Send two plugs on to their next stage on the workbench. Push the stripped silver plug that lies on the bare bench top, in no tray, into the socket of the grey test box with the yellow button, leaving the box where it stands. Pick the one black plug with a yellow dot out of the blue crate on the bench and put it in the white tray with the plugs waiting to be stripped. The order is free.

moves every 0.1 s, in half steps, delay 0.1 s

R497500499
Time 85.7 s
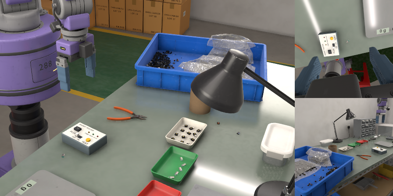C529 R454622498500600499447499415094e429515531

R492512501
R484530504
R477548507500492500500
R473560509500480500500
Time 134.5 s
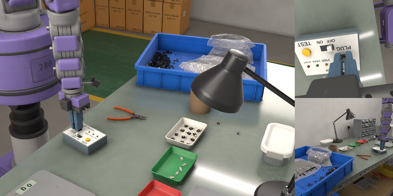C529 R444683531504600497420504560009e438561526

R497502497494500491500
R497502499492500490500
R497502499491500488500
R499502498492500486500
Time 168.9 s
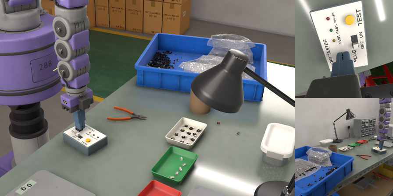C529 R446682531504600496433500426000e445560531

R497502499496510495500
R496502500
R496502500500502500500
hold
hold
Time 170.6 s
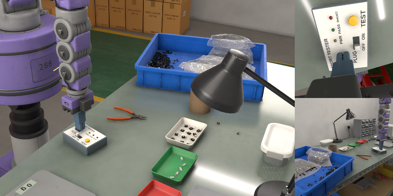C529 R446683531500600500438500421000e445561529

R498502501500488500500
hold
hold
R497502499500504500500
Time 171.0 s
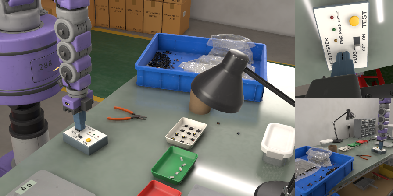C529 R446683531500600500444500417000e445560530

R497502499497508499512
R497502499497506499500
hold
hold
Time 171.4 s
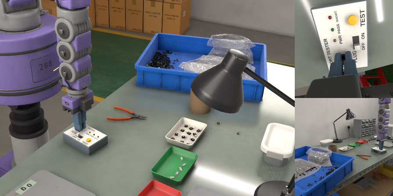C529 R446683531500600499441499419012e446561531

R497498499500500500517
R497492499500502500500
R497486499500504500500
R497478499500504500500
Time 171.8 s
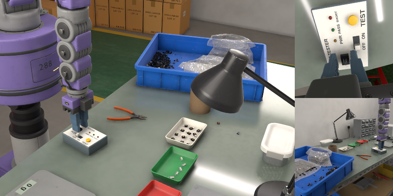C529 R446683531500600499440499420030e446560531

R497474499500504500500
R496482500
hold
hold
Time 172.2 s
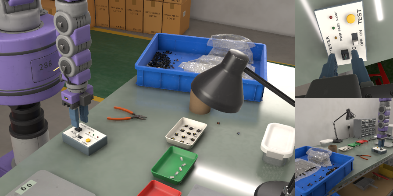C529 R446678531500600498438499421030e444556532

hold
R498500501
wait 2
R498500501
hold
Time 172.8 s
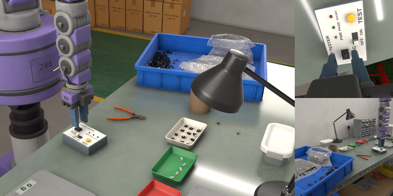C529 R446679531500600499438499421030e445556532

hold
hold
R497478499
R497454499
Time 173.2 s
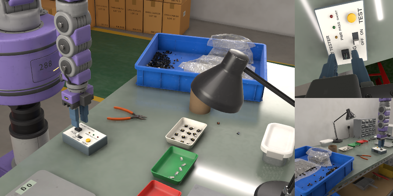C529 R446678531500600499438499421030e445556532

R499430503
R503412507502498499500
R517404521502494499500
R533404541502492499500
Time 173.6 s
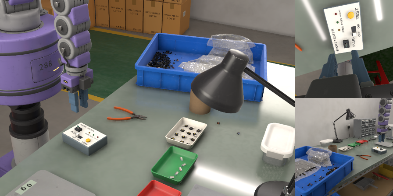C529 R447662532500600499439499421030e440542536

R553428563500490500500
R566454579501490502500
R576478588503490501500
R578492592502488499500
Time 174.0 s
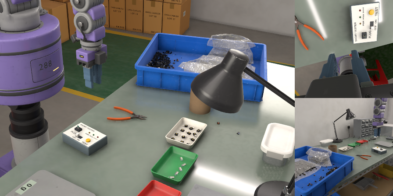C529 R460648547500600498445498417030e444527553

R576498593502488499500
R576498593504488499500e561508572
R576500593503488497500e558512570
R578500592501486497513
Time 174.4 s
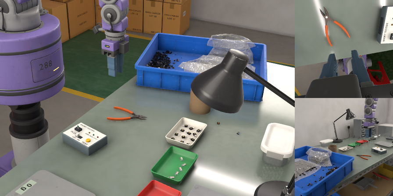C529 R477647567500600499452499412030e456527570

R576498593502486499500
R576500594502486499500
R580500593501488497500
R576498593502488499500
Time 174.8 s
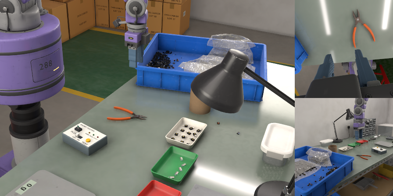C529 R494647588499600499462499408043e467529588

R578498592503488497500
R576500593504488499500
R578498592501488497500
R578498594501488497500
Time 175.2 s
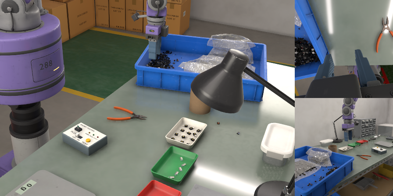C529 R512647608499600499470499405043e477533604

R576500594501490497500
R576500593501492497500
R575500591501492497500
R573498587503492497500
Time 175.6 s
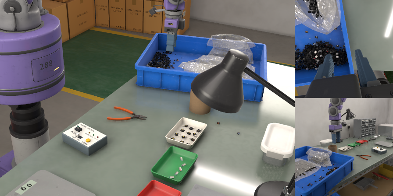C529 R529647628500600499477499403043e485539620

R560500575
R548498561
R535500544
R521500526
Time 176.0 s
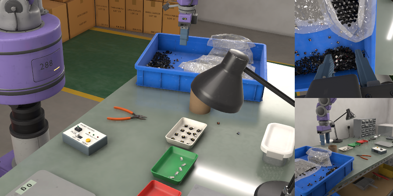C529 R541647643500600500480500402043e492548630

R509500512
hold
R498496501
hold
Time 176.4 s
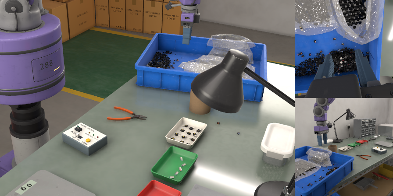C529 R544647646500600500479500402043e493551631

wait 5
R497496499 B500501500
B500503500
R498498501 B500506500
B499507500
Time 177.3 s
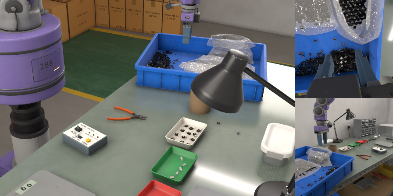C529 R544647646501600500480501402043e494550632

hold
hold
B500500500
hold
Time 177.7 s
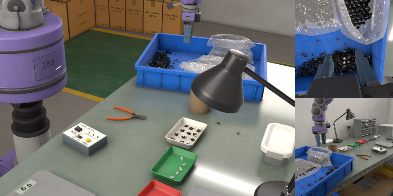C529 R545647649501600500480500402043e494551634

B500501500
B500502500
B500502500
B500502500
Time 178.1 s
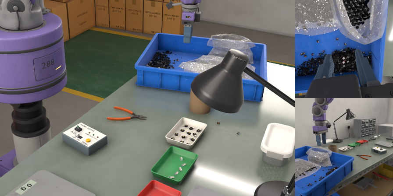C529 R545647648501600500479500402043e495550634

B500503500
B500503500
B500503500
B500503500
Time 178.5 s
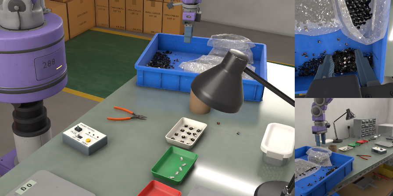C529 R546647649501600500480500402043e495551635

B499504500
B499504500
B500504500
B500504500
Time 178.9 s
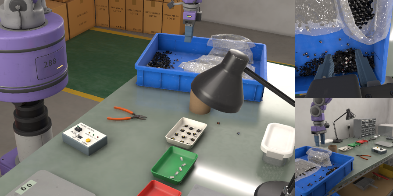C529 R546647651501600500480500402043e496551636

B500505500
B499505500
B499505500
R496498500 B500500500
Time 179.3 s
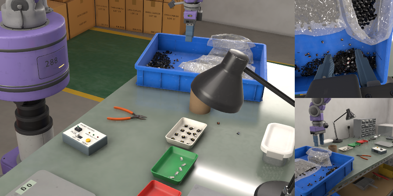C529 R547647653501600500480500402043e497550638

hold
hold
hold
hold
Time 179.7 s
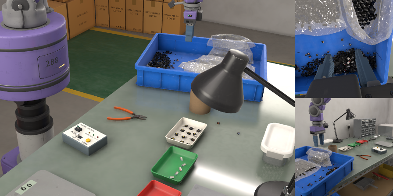C529 R547647652501600500480501402043e497550638

hold
hold
hold
hold
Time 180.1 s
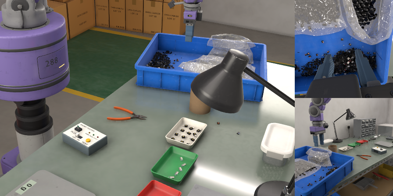C529 R547647653501600500480500402043e497550638

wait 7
B500499500
B500497500
B500495500
B501495500
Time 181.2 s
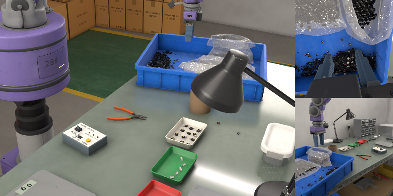C529 R547647652501600500480500402043e496550638

B500500500
E507501
R498500505 E524503
E549505
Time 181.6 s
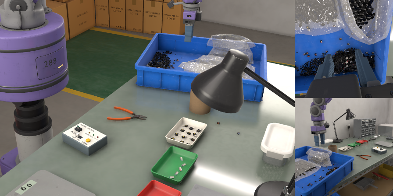C529 R546647652501600500480500402043e496550637

E578508
E605511
E629514
E648516
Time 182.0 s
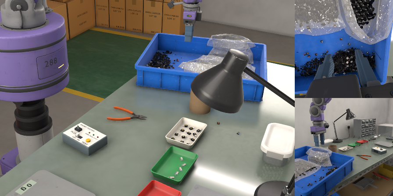C529 R546647652501600500480500402043e496550637

E661518
E668518
E667518
E660517
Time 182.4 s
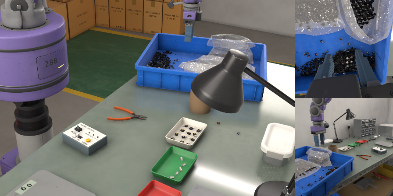C529 R546647652501600500480500402043e496550637

E647516
E628514
E604512
E575508
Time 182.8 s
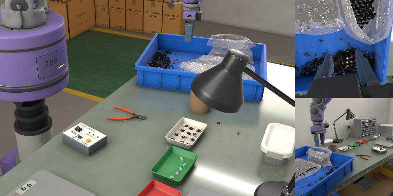C529 R546647652501600500480500402043e496550637

E545505
hold
hold
hold
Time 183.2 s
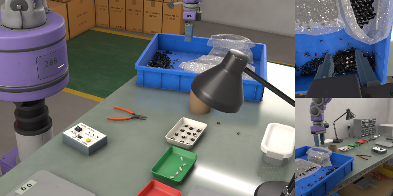C529 R546647652501600500480500402043e496550637

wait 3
E499500
E488499
E468496
E440493
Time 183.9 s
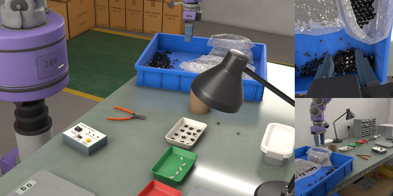C529 R546647652501600500480500402043e496550637

E410489
E383486
E362484
E347482
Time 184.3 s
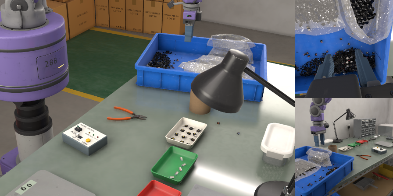C529 R546647652501600500480500402043e496550637

E338481
E337480
E343481
E356483
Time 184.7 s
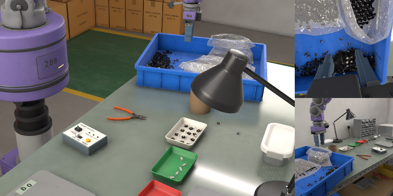C529 R546647652501600500480500402043e496550637

E376486
E401489
E432492
E462495
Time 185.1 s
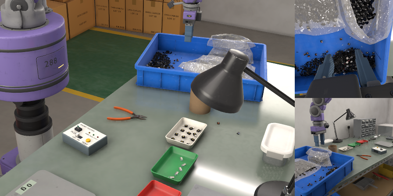C529 R546647652501600500480500402043e496550637

hold
hold
hold
hold
hold
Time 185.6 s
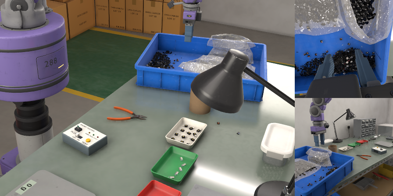C529 R546647652501600500480500402043e496550637

hold
R502506520501500496500
R509514543500500490500
R517524568500498482500
R522534583501498475492
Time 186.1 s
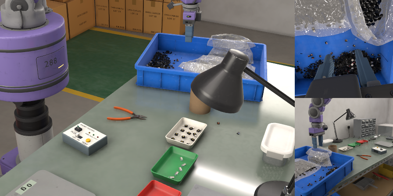C529 R548649658506600500480501402043e496552640

R530554590502498471500
R535572586501498469500
R537592564501498477500
R534598544501500487500
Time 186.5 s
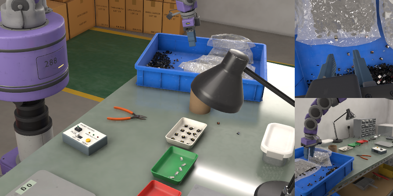C529 R555663676524597500482505402035e494564653

R529592518503500493500
R521574504
R514550497e508590510
R508532498
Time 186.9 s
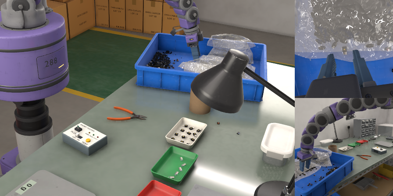C529 R562683680527596501482506402035e497587656

R504512499499500496500
hold
hold
hold
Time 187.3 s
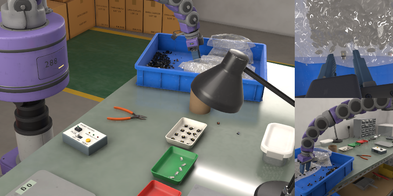C529 R562685680528596501482507402035e497591657

hold
R500500502
hold
hold
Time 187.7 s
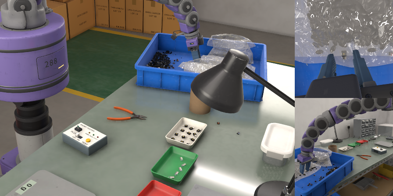C529 R563686680528596501482507402035e497591657

hold
hold
hold
hold
